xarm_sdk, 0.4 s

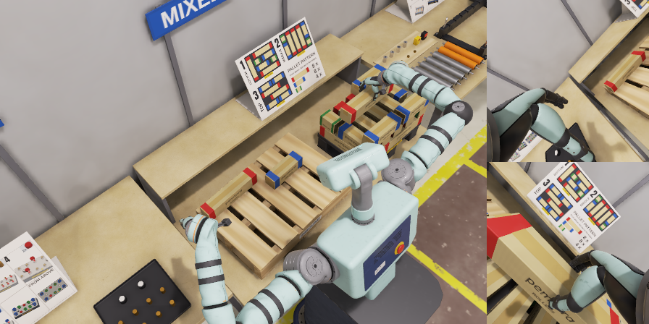R 465 -569 362, 0 1 -100, 100 -2 0, 51, tips 13 8 105, 18 72 105, 3 73 105. L 397 398 496, 0 0 -100, -100 0 0, 81, tips 13 10 103, 18 -89 104, 3 -90 105. Base. Camera -233 619 1674, 50 -35 -80, -67 -74 -9
right.set_servo_cartesian([465.3, -569.0, 361.7, 179.9, -0.5, 88.7])
right.set_gripper_position(542)
right.move_thumb(12.8, 8.4, 104.6)
right.move_index(18.2, 72.0, 105.3)
right.move_middle(3.0, 72.6, 105.3)
left.set_servo_cartesian([396.5, 397.6, 495.7, 179.9, 0.2, -90.0])
left.set_gripper_position(850)
left.move_thumb(12.7, 10.3, 103.3)
left.move_index(17.8, -89.1, 104.3)
left.move_middle(3.4, -89.5, 105.2)
base.move(0.0, 0.0, 0.0)

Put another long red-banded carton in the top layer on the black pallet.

right.set_servo_cartesian([434.1, -660.7, 377.0, 180.0, -0.1, 88.3])
right.set_gripper_position(384)
right.move_thumb(16.8, 51.8, 89.4)
right.move_index(17.3, 41.5, 98.2)
right.move_middle(3.3, 55.6, 101.5)
left.set_servo_cartesian([396.2, 397.5, 495.9, 179.9, 0.1, -89.9])
